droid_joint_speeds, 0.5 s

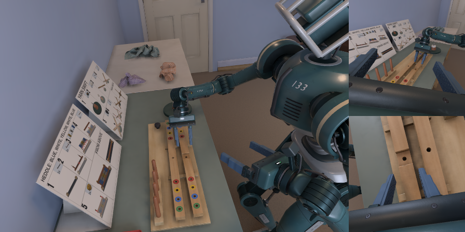R joints 39 39 -40 99 -102 85 -48, 463 -136 65, 1 52 -85, 100 -2 0, 46. L joints -6 29 36 142 -76 71 -43, 338 208 308, 54 -84 -7, -82 -51 -25, 110. Torso joints 380. Base. Camera 519 696 786, -3 -82 -57, -99 9 -8

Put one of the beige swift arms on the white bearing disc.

[0.00, -0.03, -0.02, -0.05, 0.00, -0.01, -0.06, 0.58, 0.00, 0.00, 0.00, 0.00, 0.00, 0.00, 0.00, 0.00, 0.000, 0.000, 0.000, 0.000]
